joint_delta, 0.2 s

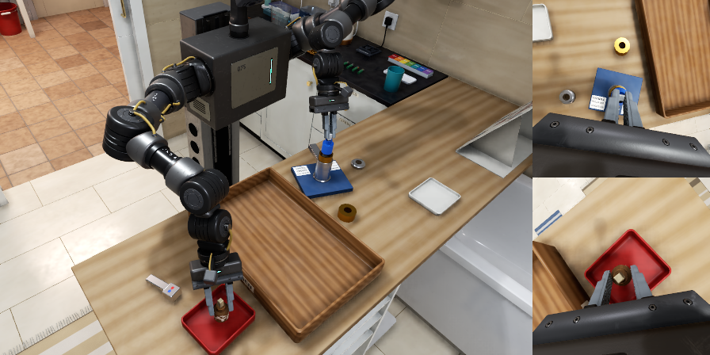R joints 113 54 -124 76 -62 -3 -40, 633 -572 916, 37 -20 -91, -48 -88 0, 33. L joints 131 8 -105 119 -59 5 -4, 473 1 1047, 38 -20 -90, -47 -88 0, 9. Torso joints 653. Base. Camera 999 -842 1728, -51 54 -67, 70 71 5

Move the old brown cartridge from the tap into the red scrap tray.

R472498501485524494500467 L500501500501500500500491 B500500500
